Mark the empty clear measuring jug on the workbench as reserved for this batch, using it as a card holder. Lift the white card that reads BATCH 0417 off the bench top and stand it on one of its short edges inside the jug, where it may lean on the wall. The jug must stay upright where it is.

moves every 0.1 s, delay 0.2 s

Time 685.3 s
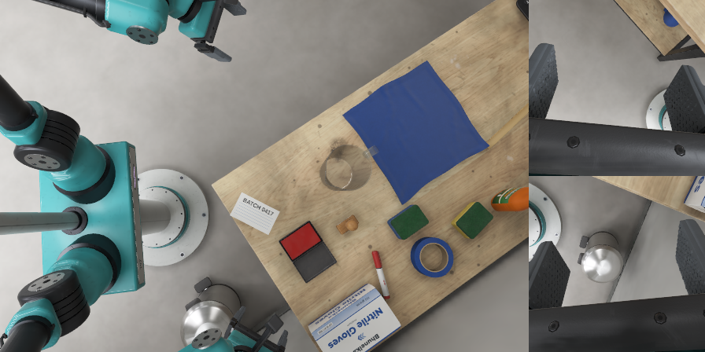C584 R499689191529592527588485455094 L484665348563577491469515406094

hold
L503504493498502499500
L508509482496505498500
L513515470494508497500
L516519461492509496500
L517521457491509495500
L517521455491508494500
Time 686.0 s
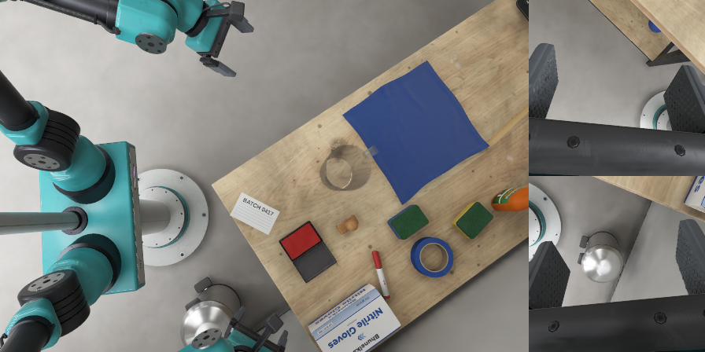C584 R499688191529592527588485455094 L488669339565574481461510408094

L517520455491507494500
L517520454492505494500
L515520455494503494500
L514521455495501494500
L513521458496499496500
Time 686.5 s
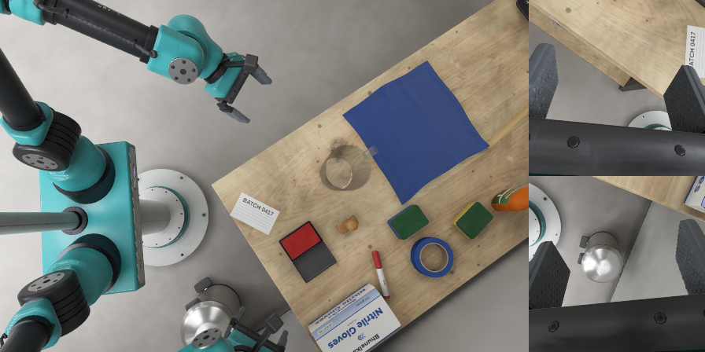C584 R499688191529592527588485455094 L497681314568562462451501413094

L511522459498498497500
L509524461500497499500
L506527461501496501500
L503525466502497502500
L501518479502498502500
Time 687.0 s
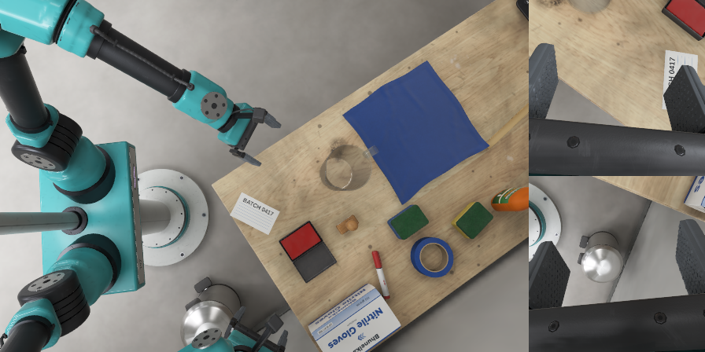C584 R499688191529592527588485455094 L503693292573557463454500411094

L499512487502498502500
L498509490501499502500
L499508490501499502500
L500508491502499503500
L499508491502499503500
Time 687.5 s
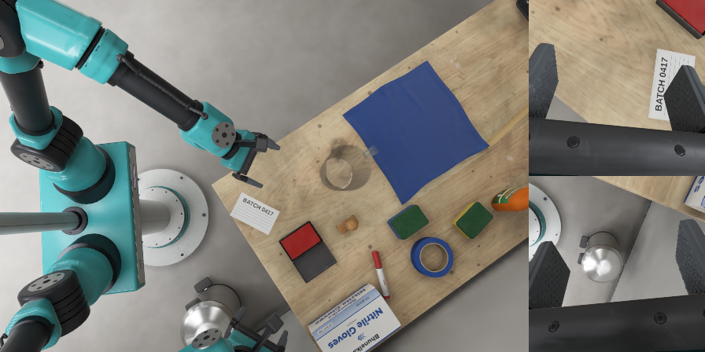C584 R499688191529592527588485455094 L503702281572561467458502409094

L499508491502499503500
L497512486503499505500
L494521477505499509500
L490528470506499512500
L485531466506501514500
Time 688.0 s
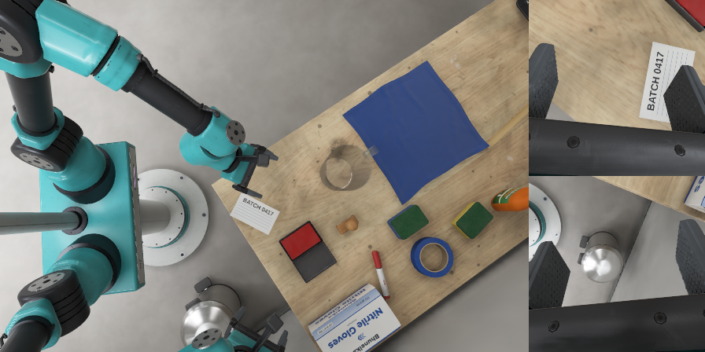C584 R499688191529592527588485455094 L502707275569567473460503408094

L482530466506502515500
L480529466505503516500
L479525469504503516500
L482519475503503513500
L487513482502503510500
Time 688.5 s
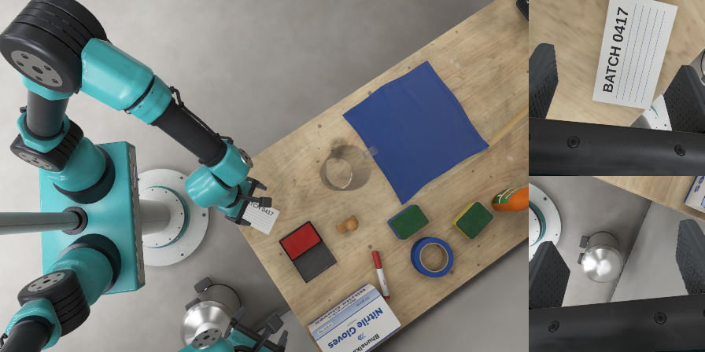C584 R499688191529592527588485455094 L493723257547586481457503410094

L493506491
hold
hold
hold
L515508503500500500494
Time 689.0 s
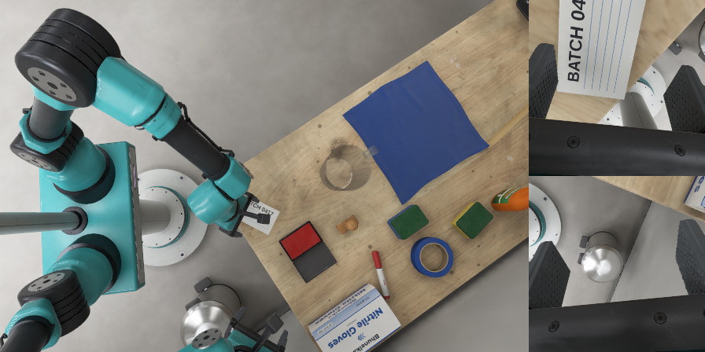C584 R499688191529592527588485455094 L488728250536591482454500411094

L528516504
L525518502
L513513498
L505507498500500500500
hold
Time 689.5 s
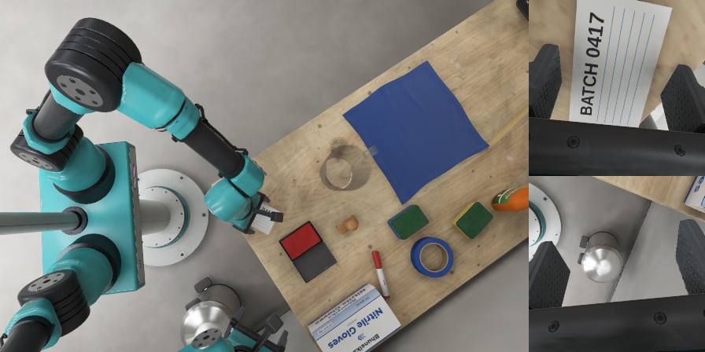C584 R499688191529592527588485455094 L497734251536592482454500411088

L500500500
hold
L500501500
L500504500
L500507500
L500505500
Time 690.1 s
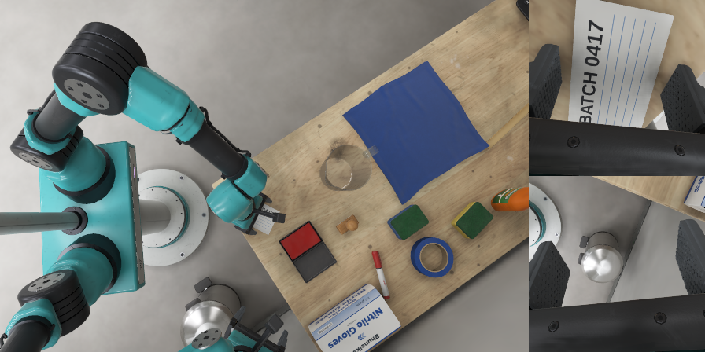C584 R499688191529592527588485455094 L497735251536592482454500411088

L500502500
hold
hold
L501501500499500500491
hold
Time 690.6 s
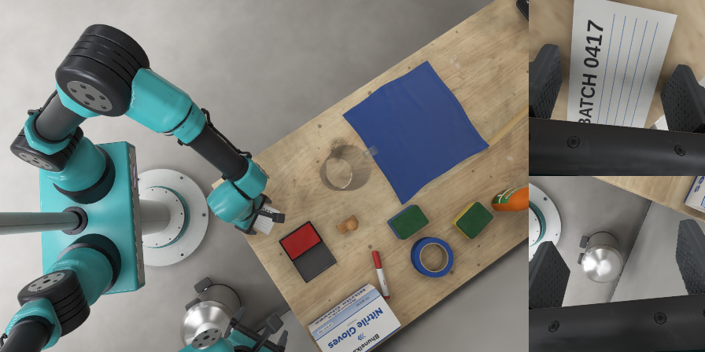C584 R499688191529592527588485455094 L497737251536592482454500411088

L500500500500500500489
hold
hold
hold
R500496505501499502460 L500495500
R501489515502499505460 L500486500
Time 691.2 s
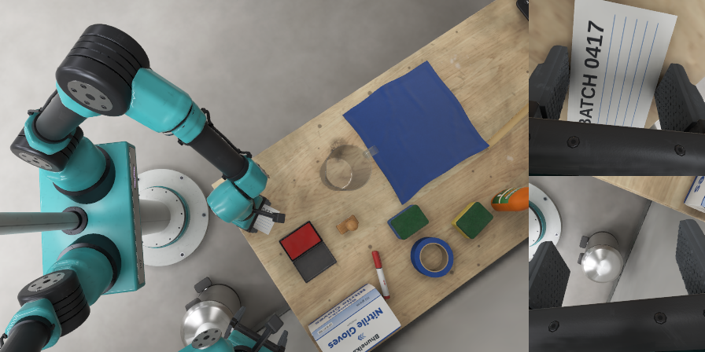C584 R499688191529592527588485455094 L497737251536592482454500411076

R501481526504498509460 L500473501499500497500
R501475534505497512460 L499460503498500491500
R501471538506496514460 L497451505497499486500
R501471539506496515463 L496448506496499484500
R501470539507496515500 L495447507495499483500
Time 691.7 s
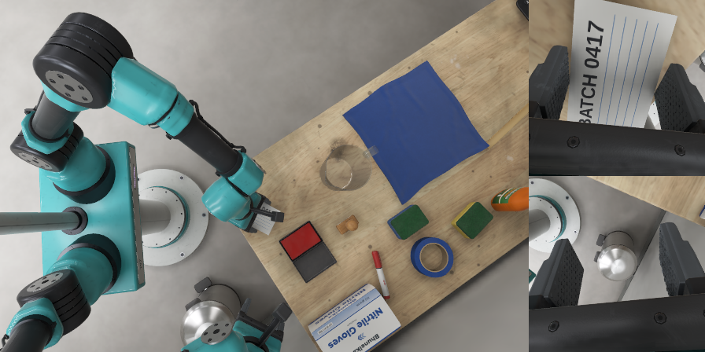C584 R499681202517593533590498457063 L497725251541589481455502411076

R502470539507496514500 L496447508495499482500
R502470539506496514500 L496447507496500482500
R502470539506495514500 L496446507496499483500
R501470539507496514500 L495446507496499483500
R502470539507496515500 L495446507496499482500
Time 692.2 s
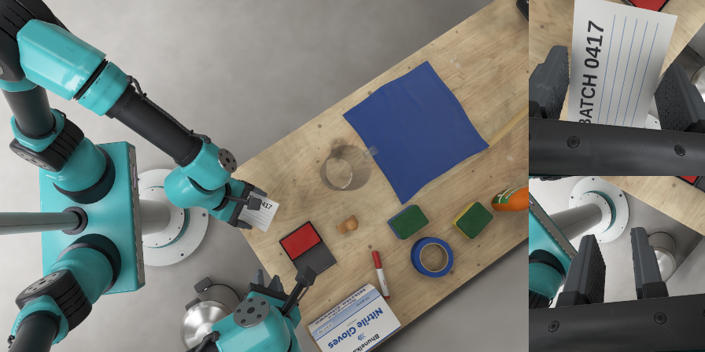C584 R500665223490589544590527465026 L495697255567569474457508410076

R502470539506496515500 L495446507496499482500
R502470538506496515500 L495446507496499482500
R501472535506496513500 L495450506496499483500
R502477529505497511500 L496459505497499486500
R501485519504499507500 L497473504498499491500
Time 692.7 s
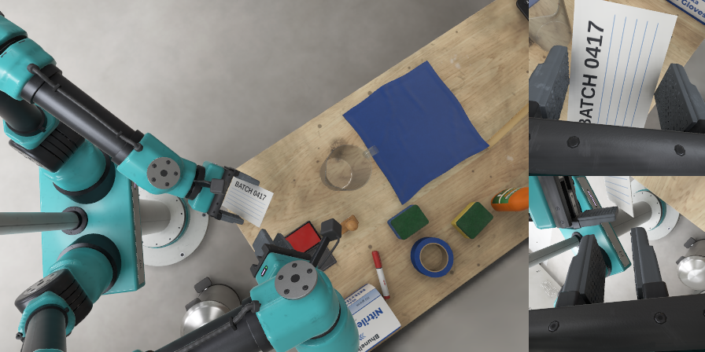C584 R501648244464578551581553477026 L491667259586541470462514408076

R501494509502500503500 L499487502
hold
hold
hold
R497504503500500500497
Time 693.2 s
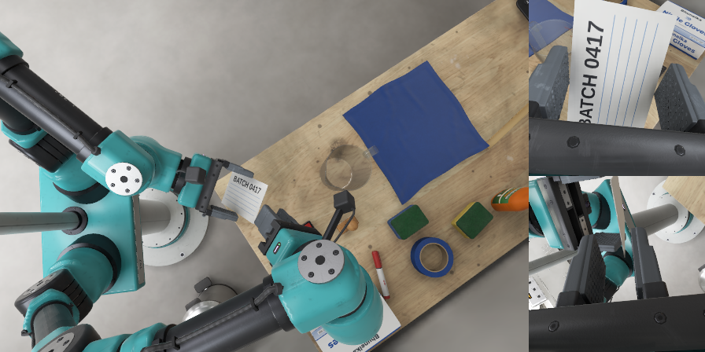C584 R502641253454570554575563482026 L490654261591528470465515408076

R494509507500500500496
R491514511
R489517512500500500497
R490515512
R493511509500500500497
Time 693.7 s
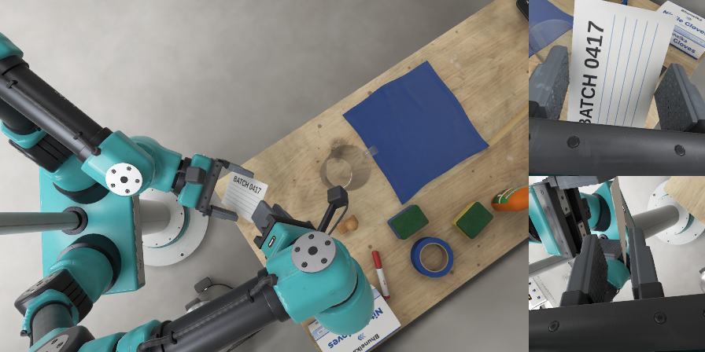C584 R499645255454570554575563482022 L490655261591528470465515408076

R496506505
R498502501500500500497
hold
R500500500500500500497
hold
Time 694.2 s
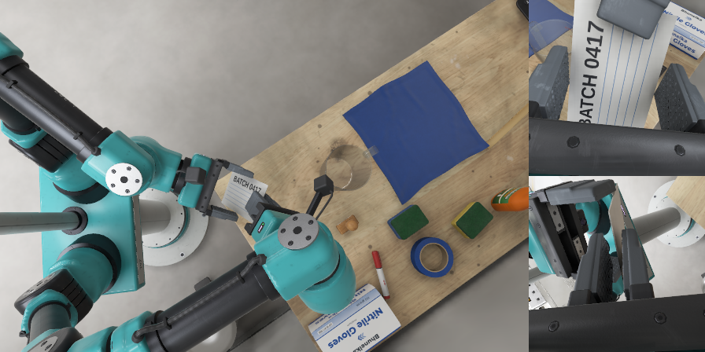C584 R496650259454570554575563482013 L490655261591528470465515408076

R500500500500500500497
hold
hold
R500500500500500500497
hold
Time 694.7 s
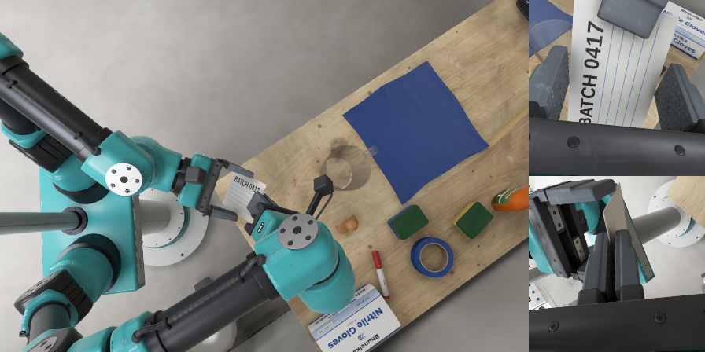C584 R496650259454570554575563482003 L490655261591528470465515408076

R500500500500500500504
hold
hold
hold
hold
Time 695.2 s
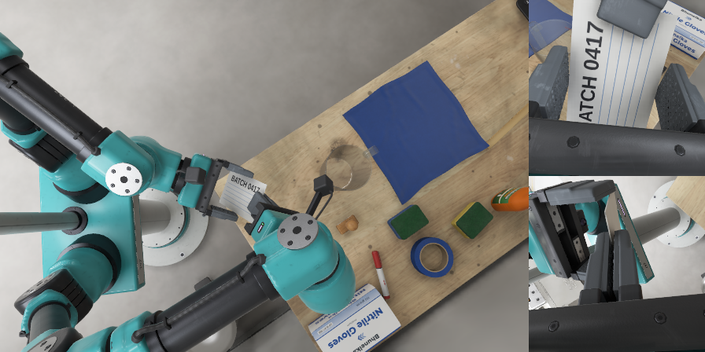C584 R496650259454570554576563482002 L490654261591528470465516408076

L500500500500500500518
hold
hold
hold
hold
hold
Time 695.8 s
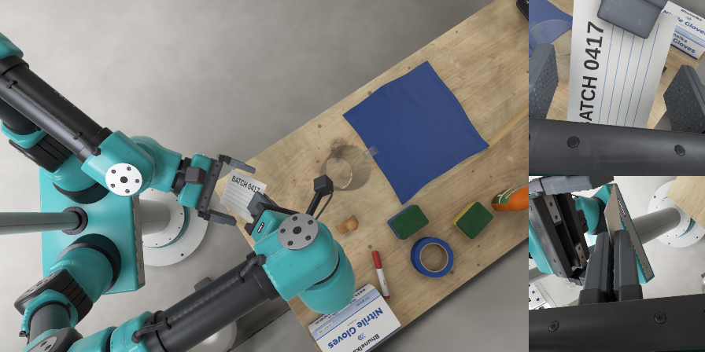C584 R496650259454570554575563482002 L490655261591528470465516408094

L499500501
L498500501
R506502502499500498500 L492498502
R516506506497501495500 L483495505
R526511512494501491500 L473492512500499500500
R535515516492501487500 L465490520
R540517519491502485500 L466491531500497500500
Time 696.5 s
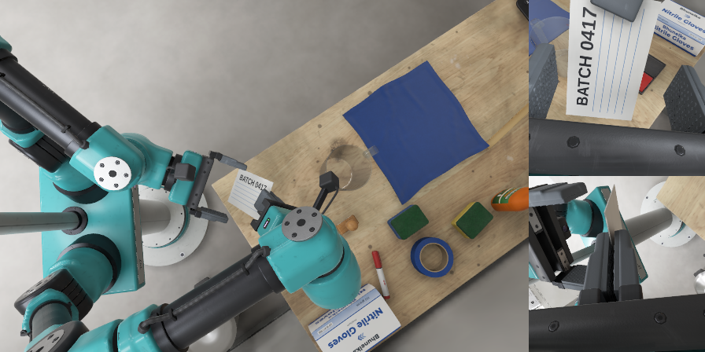C584 R501651261458574552578559479002 L485653263591528470465516408094

R541517519491502484500 L473495541500495500500
R541518519491502484500 L478498547500494500500
R541517518491502484500 L480499550500493500500
R542517518491501484500 L483499546500494501500
R542516518491501484500 L486499537500495501500
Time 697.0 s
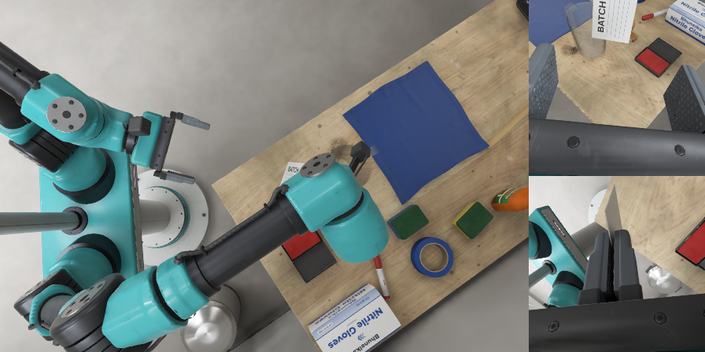C584 R522661271483590539590531469002 L469650283594527478473516405094

R543517518491502484500 L491500524500496500500
R543516519491502484500 L496500511
R538515517492502485500
R531512514493501488500
R521507509495501492500
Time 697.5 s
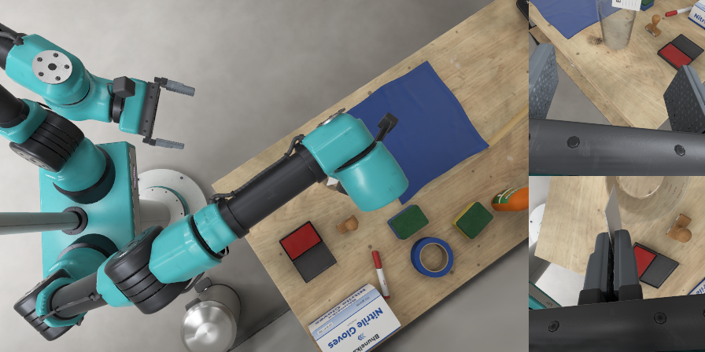C584 R545669280510597523594499465002 L464650297595527484480516403094

R510504505498501496500
hold
hold
hold
R500511501
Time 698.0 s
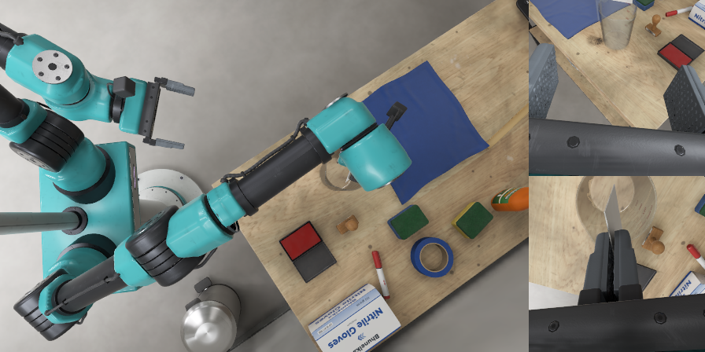C584 R552672283520596518592488464002 L464649297595527484480516403094

R500523503
R500534504
R500540504
R500542502
R500542501
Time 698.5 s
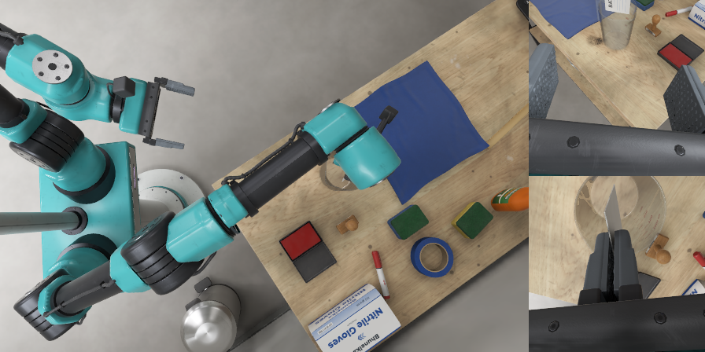C584 R552683285520596517592488464002 L464649297595527484480515403094

R500542500
R500542500
R500533500
R500525500
R500516500
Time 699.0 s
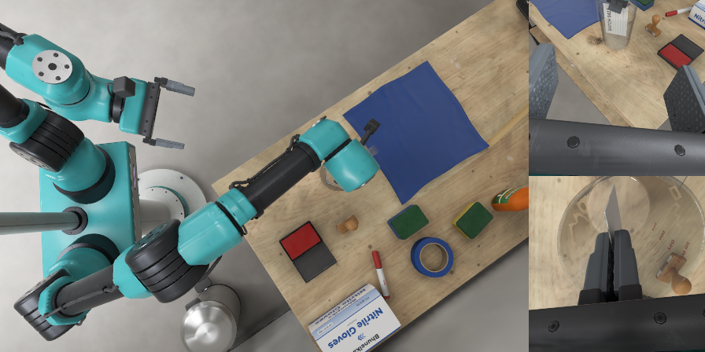C584 R552706285520596518592488464002 L464649297595527484480515403094

R500511500
R500505500
hold
R500502500
hold
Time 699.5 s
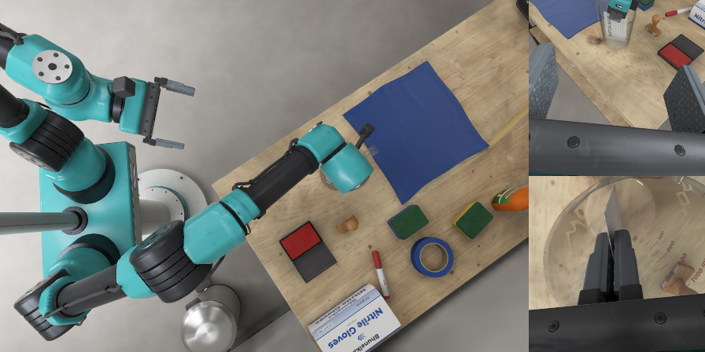C584 R552712285520596518592488464002 L464649297595527484480516403094

R500501500500500500511
hold
R500499500
hold
R500496500
R499489499
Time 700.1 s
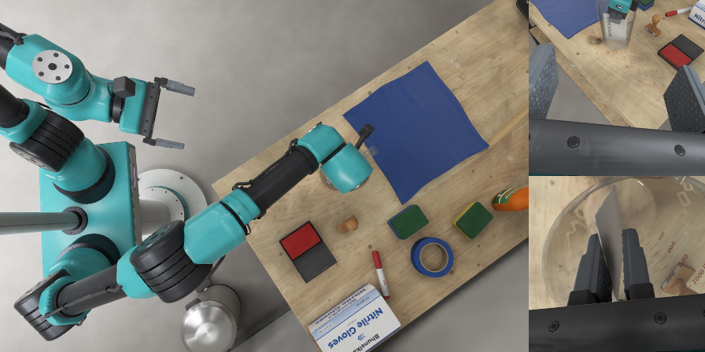C584 R552713285520596518592488464013 L464649297595527484480515403094

R497479497
R495470496
R492466494
R483468490500500498500
R472472486501500497540
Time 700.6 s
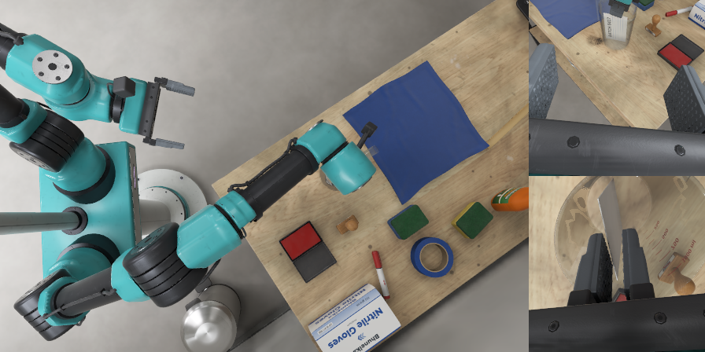C584 R551704284520596518592488464013 L464649297595527484480516403094

R464478484502500496540
R460482483502500495540
R458483482502500495535
R459484482502500496500
R465486484502500497500
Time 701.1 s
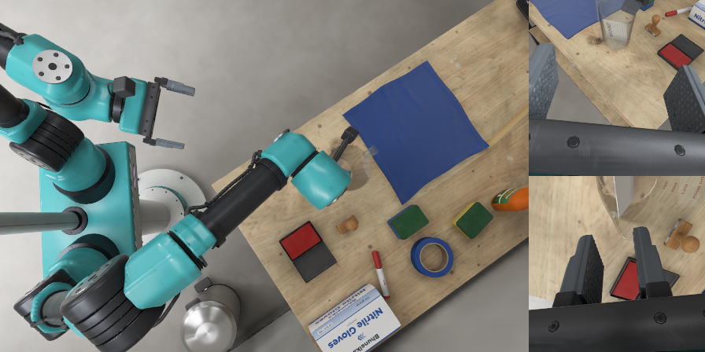C584 R535690277526594520591482463034 L464650297595527484480515403094

R473490489502500497500
R486495494
R495498498
hold
hold
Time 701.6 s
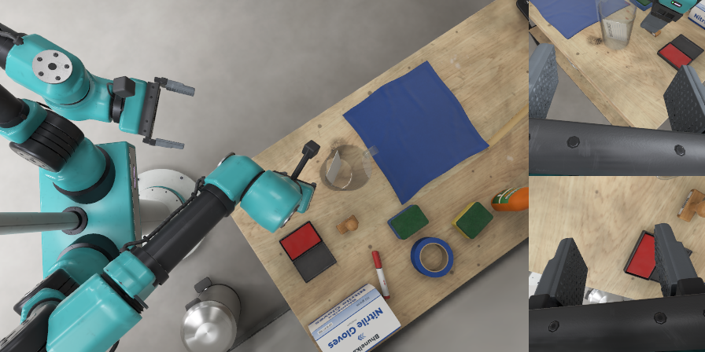C584 R519683270532592523590478463060 L464649297595527484480515403094

hold
hold
hold
hold
hold
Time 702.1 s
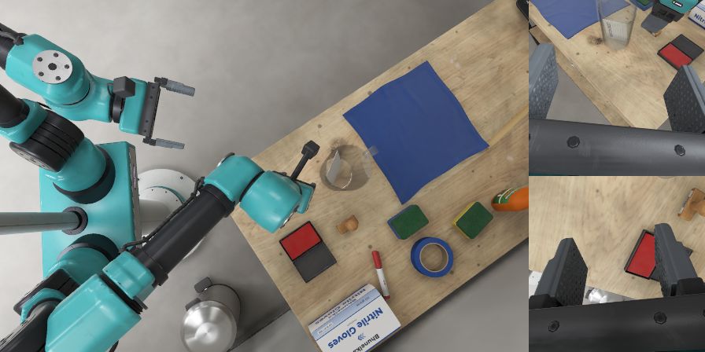C584 R519684270532592523590478463060 L464649297595527484480516403094

hold
hold
hold
hold
hold
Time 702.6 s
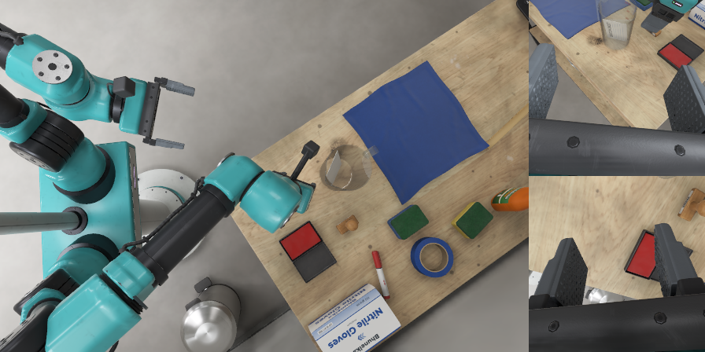C584 R519684270532592523590478463060 L464649297595527484480516403094

done
